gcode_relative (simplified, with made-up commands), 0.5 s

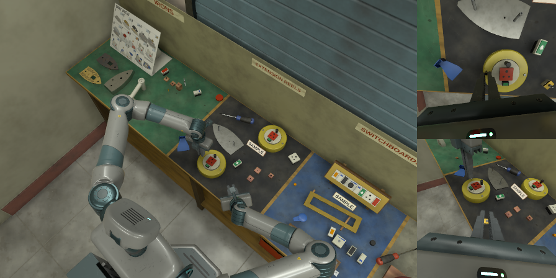R 517 27 133, 40 58 -71, 82 -57 -1, 12. L 565 283 75, 1 0 -100, 27 -96 0, 8. Camera 105 -362 1657, 30 38 -88, 71 -70 -6

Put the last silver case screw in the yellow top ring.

T2 G91 G1 X-0.1 Y-0.8 Z-11.8 A0.0 B0.0 C0.0 S0.0
